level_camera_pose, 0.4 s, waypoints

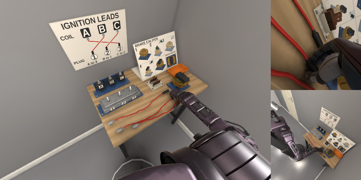R 285 660 455, 34 90 25, -52 -4 85, 23, tips 13 20 104, 20 55 105, 5 57 106, -8 34 56, -18 33 50. Base. Head -23 51. Camera 675, 0 78 62, 100 0 0
R571665364534590525448496585023t500500500i500500500m500500500r500500500l500500500 B500500500 E500500

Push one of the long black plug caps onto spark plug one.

R572666364534591524448497585001t500506500i500492500m500492500 E500499
